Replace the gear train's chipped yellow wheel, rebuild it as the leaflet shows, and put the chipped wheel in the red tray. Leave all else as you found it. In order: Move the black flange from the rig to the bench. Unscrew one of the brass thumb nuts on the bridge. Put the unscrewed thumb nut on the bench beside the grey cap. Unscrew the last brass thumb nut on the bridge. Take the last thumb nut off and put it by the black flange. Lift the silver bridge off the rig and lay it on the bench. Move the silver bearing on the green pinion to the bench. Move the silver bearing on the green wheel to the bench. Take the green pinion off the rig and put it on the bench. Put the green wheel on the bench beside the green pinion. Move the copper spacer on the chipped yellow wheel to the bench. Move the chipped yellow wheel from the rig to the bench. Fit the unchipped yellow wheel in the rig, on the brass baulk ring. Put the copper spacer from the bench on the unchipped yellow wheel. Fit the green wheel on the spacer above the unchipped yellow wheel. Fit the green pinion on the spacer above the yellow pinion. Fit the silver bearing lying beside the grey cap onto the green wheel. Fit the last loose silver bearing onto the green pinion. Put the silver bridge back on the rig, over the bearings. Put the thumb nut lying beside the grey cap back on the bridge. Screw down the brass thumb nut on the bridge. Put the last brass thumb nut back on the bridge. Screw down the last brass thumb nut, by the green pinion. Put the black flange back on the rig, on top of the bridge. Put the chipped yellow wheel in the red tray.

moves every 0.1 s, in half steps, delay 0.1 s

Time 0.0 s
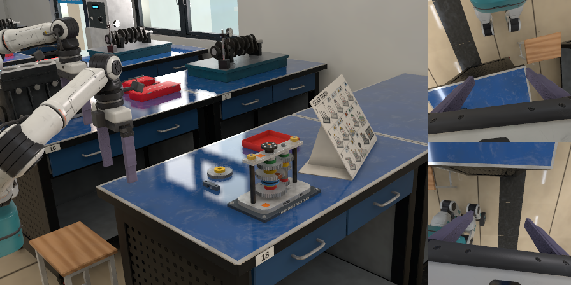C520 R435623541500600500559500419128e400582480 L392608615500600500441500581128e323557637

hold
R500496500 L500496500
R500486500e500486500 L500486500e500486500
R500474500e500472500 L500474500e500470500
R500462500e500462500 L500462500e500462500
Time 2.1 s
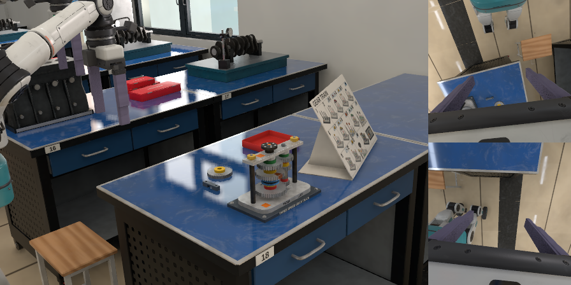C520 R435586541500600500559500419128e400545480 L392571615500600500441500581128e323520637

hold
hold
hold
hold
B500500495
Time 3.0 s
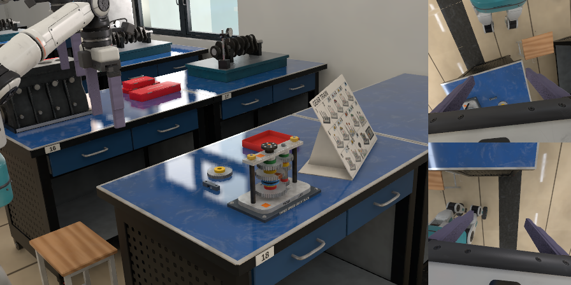C520 R433586533500600500553500415128e394546474 L395571610500600500447500585128e327520636

R498500498 L500500498 B500500449
B500500442
B500500436
R500498498 B500500431
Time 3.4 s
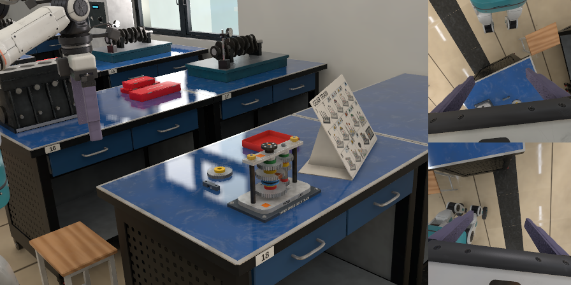C520 R424586512500600500537500407128e376546461 L401571594500600500462500593128e339520632

B500500427
B500500424
B500500422
B500500421
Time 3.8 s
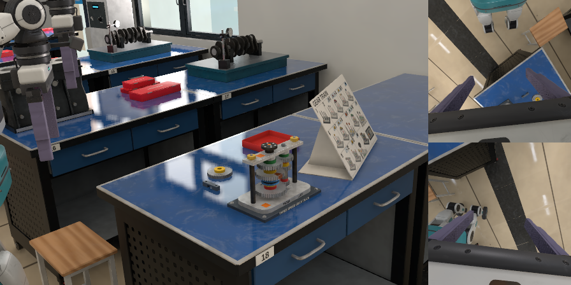C520 R410586490500600500518500402128e356546451 L404571575500600500482500598128e349520627

B500500422
B500500424
B500500427
B500500431
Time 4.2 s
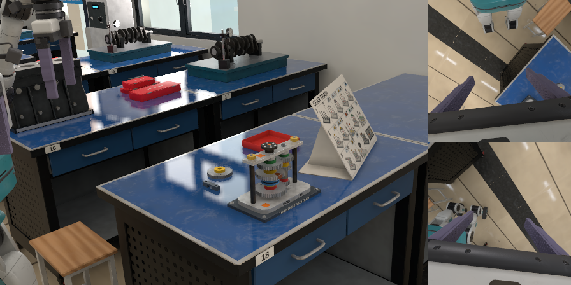C520 R385586467500600500491500400128e319546443 L402571550500600500509500600128e364520613

B500500437
B500500444
B500500451
B500500459
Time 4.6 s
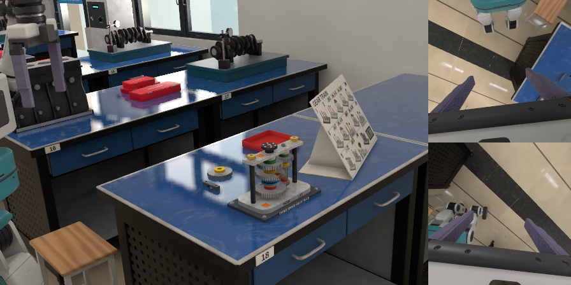C520 R366586455500600500473500404128e296546444 L397571534500600500526500596128e371520603

R502500502 B500500468
B500500478
B500500488
R502500500 L502500502 B501500496
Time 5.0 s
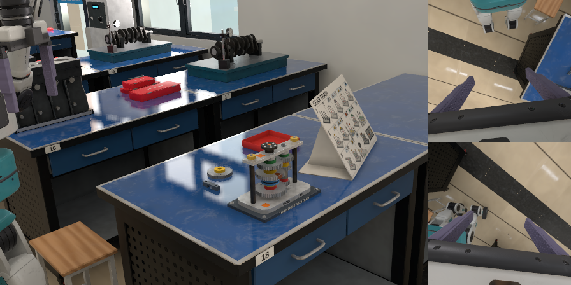C520 R357586452500600500466500406128e287546445 L394571528500600500533500594128e373520598

B507500500
B517500500
B528500500
B538500500
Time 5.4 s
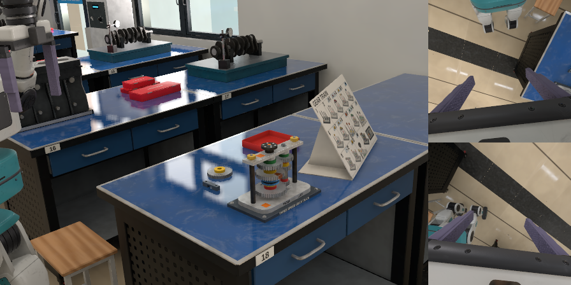C520 R363586450500600500466500406128e294546443 L400571526500600500533500594128e379520596

B546500500
B552500499
B557500500
B562500500
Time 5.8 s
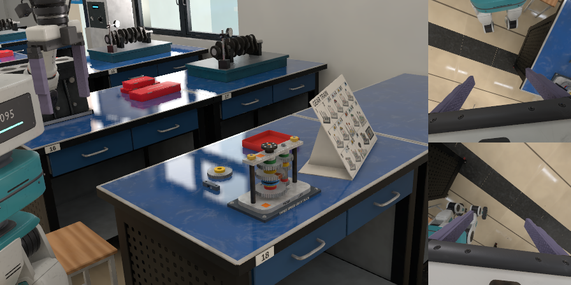C520 R385586442500600500466500406128e315546436 L422571519500600500533500594128e401520589

B565500500
B567500500
B566500500
B564500500
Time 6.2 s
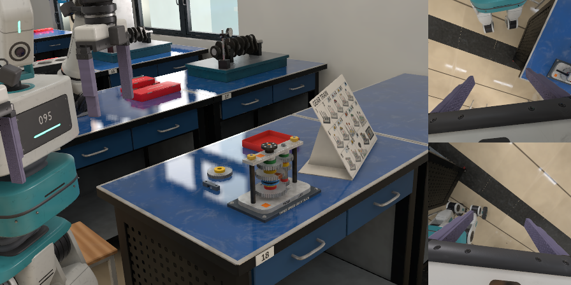C520 R413586432500600500466500406128e343546426 L450571509500600500533500594128e429520579

B561500500
B556500499
B550500499
B542500500
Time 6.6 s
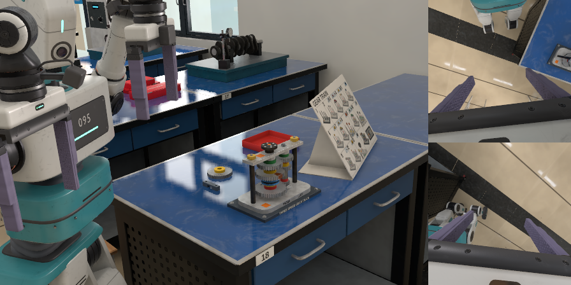C520 R437586423500600500466500406128e367546417 L474571500500600500534500594128e452520570

B534500500
B525500500
B515500500
hold
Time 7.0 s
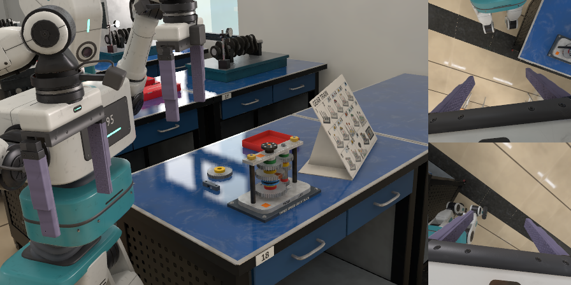C520 R448586419500600500466500406128e378546414 L485571496500600500534500594128e464520566

hold
hold
hold
hold
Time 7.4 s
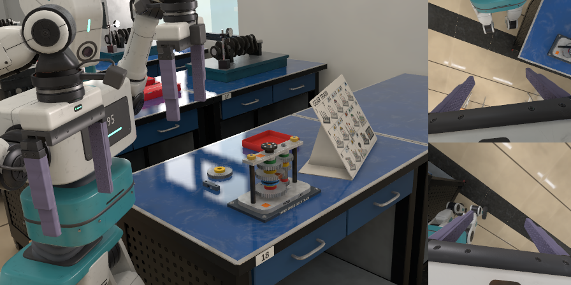C520 R447586420500600500466500406128e377546414 L484571496500600500534500594128e463520566

hold
hold
L504504511500498500500
L511510525500494500500
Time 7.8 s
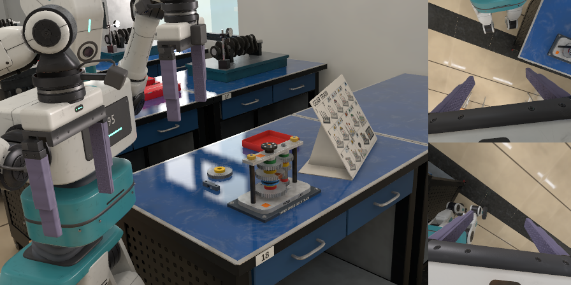C520 R447586419500600500466500406128e378546414 L485572497500600500533500594128e464520567

L523520547500488500500e526496552
L534528566500482500500e534498572
L539534579500480500500e540504584
L542536586500478500500e538510587
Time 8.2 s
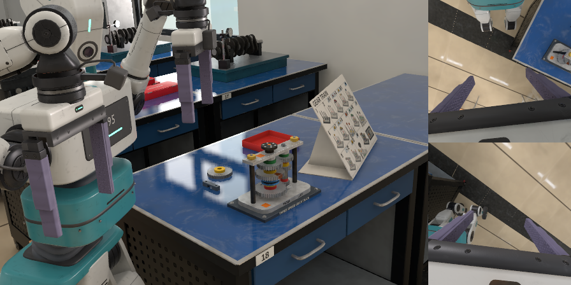C520 R448586419500600500466500406128e378546413 L491577511500600500521500598128e470520582

L541536588500476500500e538518587
L541536590502476500500e534522586
L541536590502478500500e534530584
L543536588502478500500e529534581
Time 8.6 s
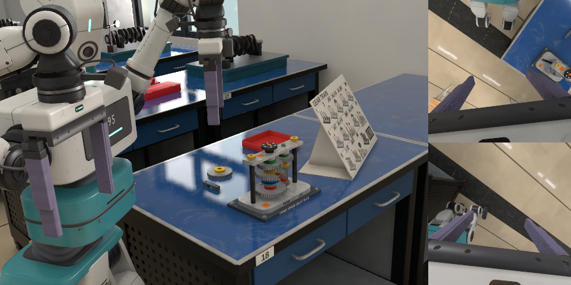C520 R448586419500600500466500406128e378546413 L500586531500600500503500600128e478525602

L543536588502478500500e527542579
L541536588502478500500
L541536588500478500500
L541536588500478500500e510550573
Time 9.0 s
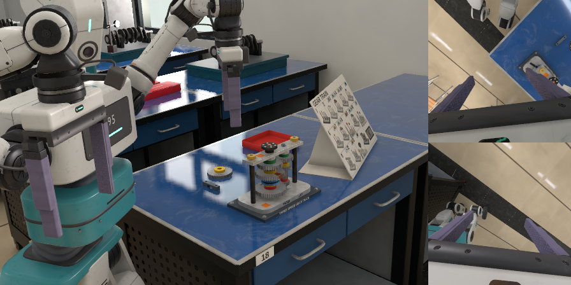C520 R448586419500600500466500406128e378546413 L509594550500600499486501599128e481534620

L541536588502476500500e509552567
L543538588502476498500e498546561
L541538588502478498500
L541536588502478500500e497556556
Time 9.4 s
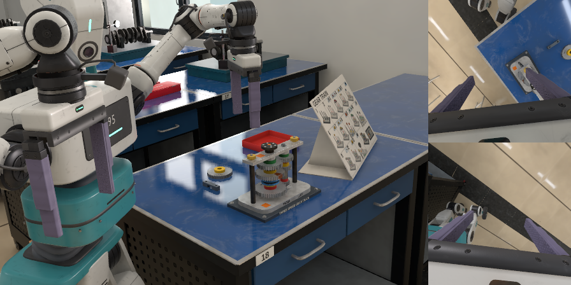C520 R448586419500600500466500406128e378546414 L517601568500600499471501596128e482543632

L543536588502478500500e498558553
L543536588500478500500e488552549
L541536588500478498500e483546542
L541536588502476498500e489550536
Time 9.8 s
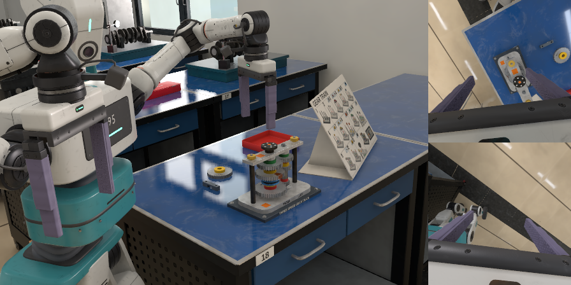C520 R448586419500600500466500406128e378546413 L526610588500600499455501589128e480555644

L542540586502476500500e492550531
L541546582502476500500
L534554572502476498500
L526556554502478498500
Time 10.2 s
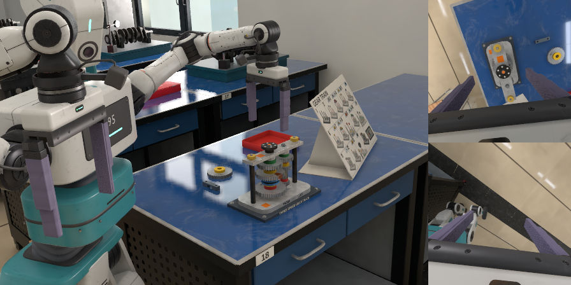C520 R448586420500600500466500406128e378546414 L535621608500600500437500578128e476568652

L516546532500486498500e495534513
L506532511500492498500
L502516502
L500504498
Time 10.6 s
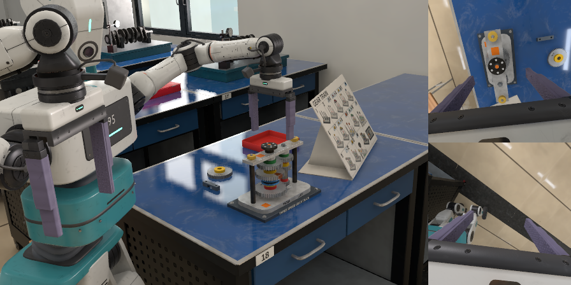C520 R448586420500600500466500406128e378546414 L537628613500600500431500573128e476573654

L500500498500500500500
hold
L498500498500500500460
L493504493500500500460
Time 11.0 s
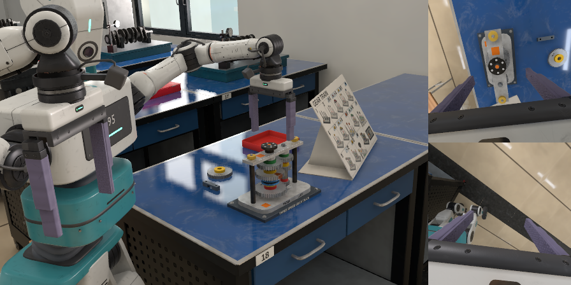C520 R448586420500600500466500406128e378546414 L537629612500600500431500572128e476573654

L491508486500500500460
L487514481
L487520481500500500460
L492526490500500500460
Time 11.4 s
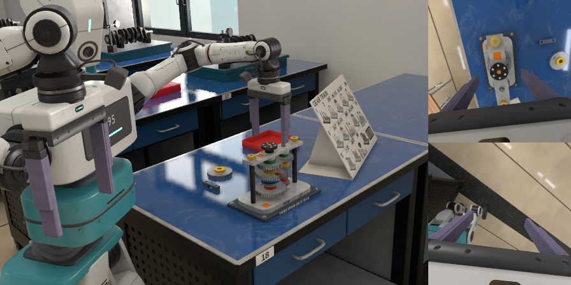C520 R448586419500600500466500406128e378546414 L535631609500600500431500573093e476573654

L496530497500500502474
L500528500
L500520500
L500512500
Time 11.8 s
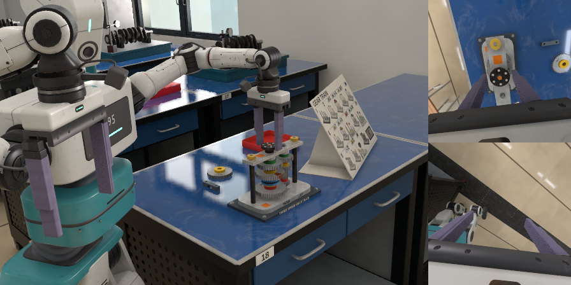C520 R448586419500600500466500406128e378546414 L534637608499600500431500572062e476575654

L500508500
hold
hold
L500500500500500498476
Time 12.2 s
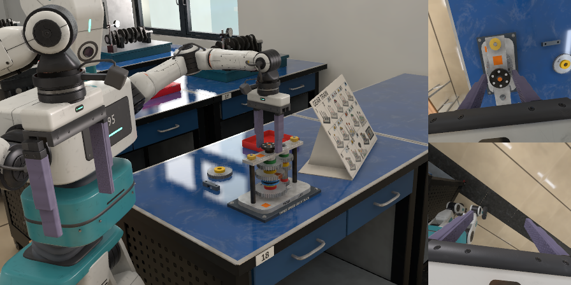C520 R448586419500600500466500406128e378546414 L534638608499600500431500572062e476575654

hold
hold
hold
hold
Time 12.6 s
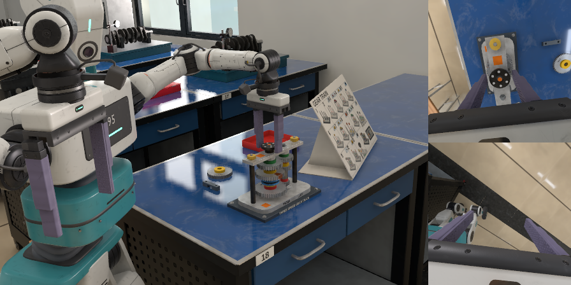C520 R448586419500600500466500406128e378546414 L534638608500600500431500572049e475576655

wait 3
L500492500
L500482500
L500464498
L500454502
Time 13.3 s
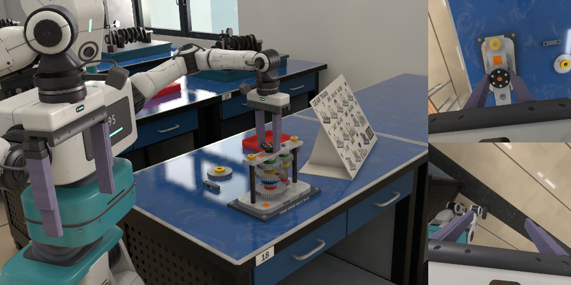C520 R448586420500600500466500406128e378546414 L535637608500600500431500572049e475575655

L500454512
L501458527500498502500
L499478555500494502500
L498498579500490500500
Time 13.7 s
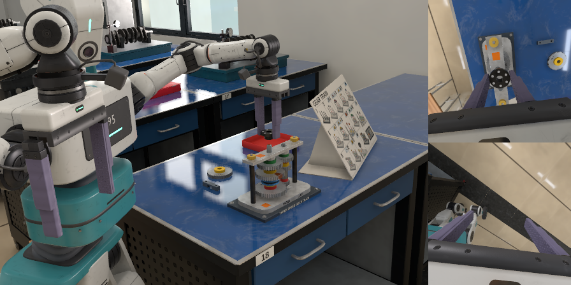C520 R448586419500600500466500406128e378546414 L534627611500600500431500572049e475574655

L499514594500490500500
L499526596502490500500
L498540589502490500500
L499554584502490500500
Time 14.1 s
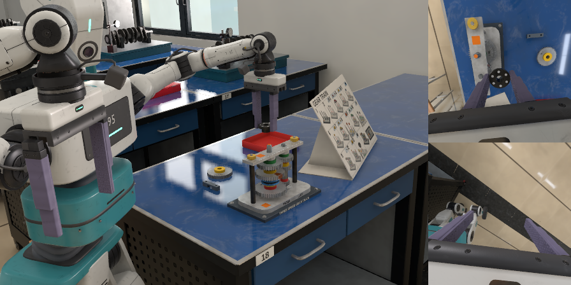C520 R448586420500600500466500406128e378546414 L534630631500600499425500567049e468582660

L500564580502490498500
L499568575502490498500
L499568573500490500500
L499568573500488500500
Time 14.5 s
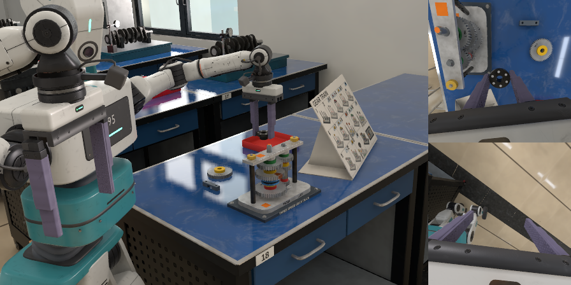C520 R448586420500600500466500406128e378546414 L533643648500600500421500561049e461590663

L500570571502490498500
L499574567502490498500
L500580553500492500500
L501586537500494500500
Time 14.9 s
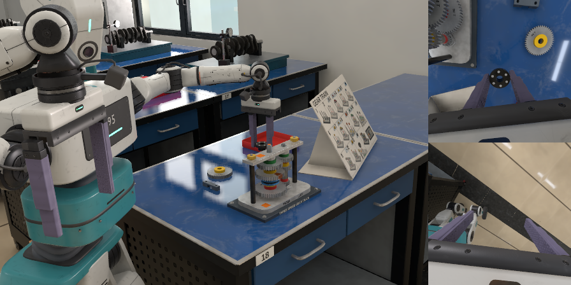C520 R448586420500600500466500406128e378546414 L533662666499600500415500553049e458592664

L502578521
L501562506
L500542498
L500524498
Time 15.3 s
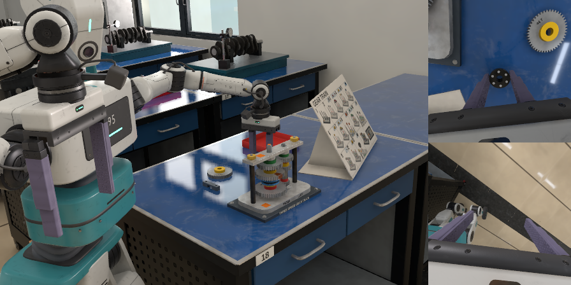C520 R448586420500600500466500406128e378546414 L533678670499600500414499552049e461591663

L500512498
L500508498500500498523
hold
hold
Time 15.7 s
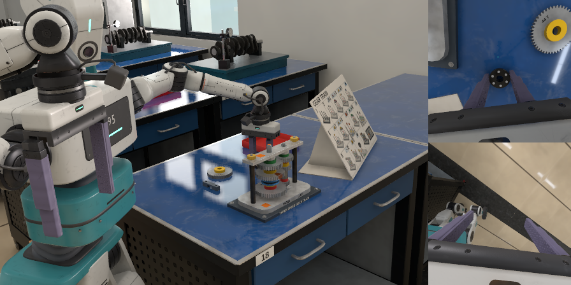C520 R448586419500600500466500406128e378546414 L533681669500600500414500552049e461591663

hold
hold
hold
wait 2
L500488502
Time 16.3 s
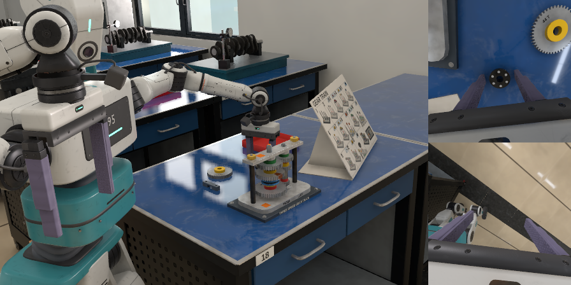C520 R448586419500600500466500406128e378546414 L533681669500600500414500552072e461591663

L500472500
L499448496500504500500
L496428489500508502474
L494418468500518502500
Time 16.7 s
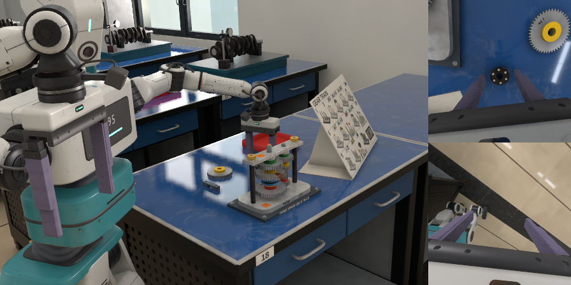C520 R448586420500600500466500406128e378546414 L533674669500600500415500553072e459591664

L490420447500532500500
L487426432500542500500
L485434423500546502500
L486438420500550502500
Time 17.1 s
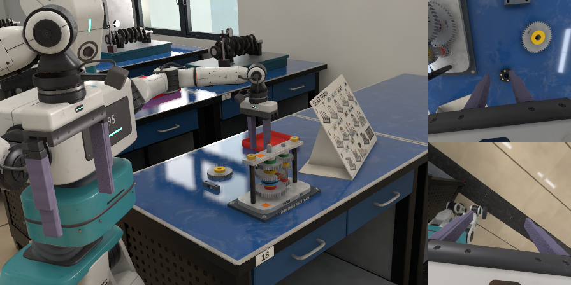C520 R447586419500600500466500406128e378546414 L530655657501600500432500573046e455592665

L486438420500552502500
L484438417500550502500
L484438417500550502500
L484442417498550502500
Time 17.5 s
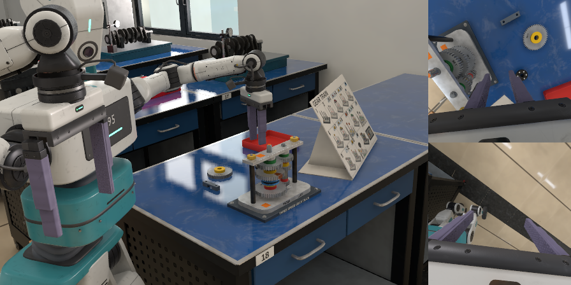C520 R448586419500600500466500406128e378546414 L527641639501600501464500593046e459590664

L484448415498550502500
L484460409500550502500
L481474402500550502500
L481486400500550502500
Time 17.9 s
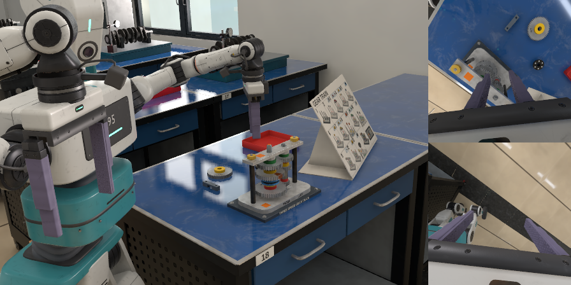C520 R448586420500600500466500406128e378546414 L525631622501600500498500600046e465586662

L481494402498548502491
L483502413498542502500
L486512430498534502500
L492528458498522500500
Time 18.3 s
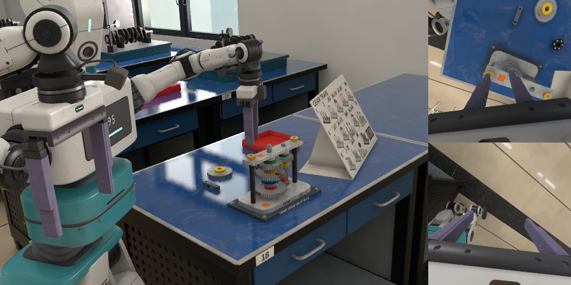C520 R448586419500600500466500406128e378546414 L521630599500600501536499593037e476579655

L497542485
L500538498
L500528500
L500518500
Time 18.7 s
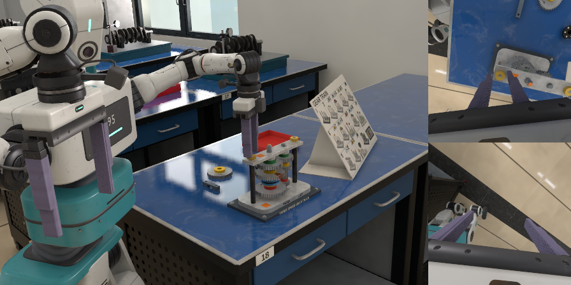C520 R448586420500600500466500406128e378546414 L520637595500600500543500591037e476580655

L500510500500500500476
hold
hold
hold
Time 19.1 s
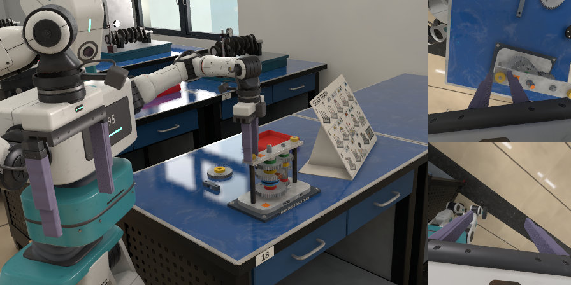C520 R448586419500600500466500406128e378546414 L520640595500600500542500591037e476581655

hold
hold
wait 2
L500500498500450500500
L500500498500402500500e498494502
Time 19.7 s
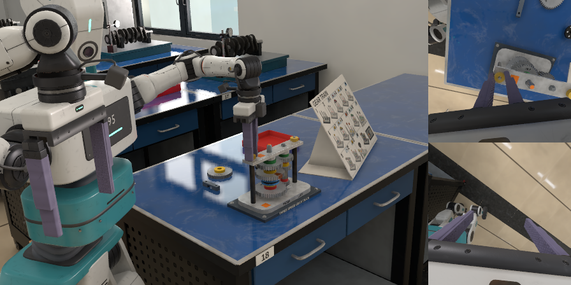C520 R448586420500600500466500406128e378546414 L520640595500600500528500596024e476581655

L500500498500384500500
L500500498500382500500
L500500498500382500500
L500500498500384500500
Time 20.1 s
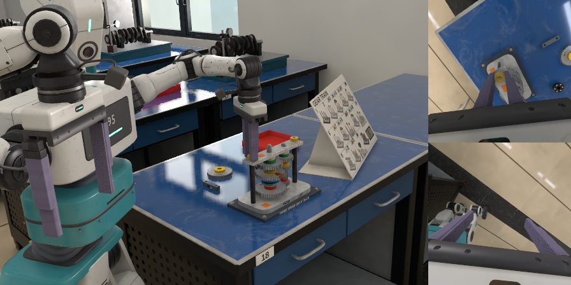C520 R448586420500600500466500406128e378546414 L520640595500600500453500588024e476581655

L500500498500384500500e498494502
L500500498500382500500
L498498500500382500500
L498498500500384500500
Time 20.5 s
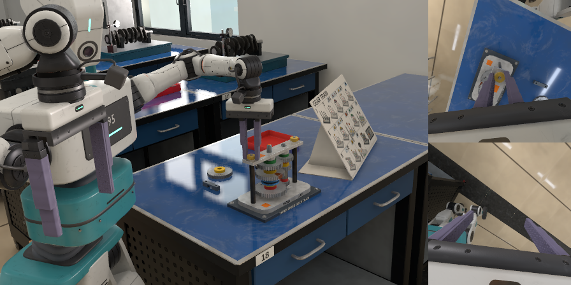C520 R448586420500600500466500406128e378545413 L520639595500600500402500518024e476580655

L498498500500384500500
L498498498500382500500
L498498498500382500500e500494498
L498498500500384500500
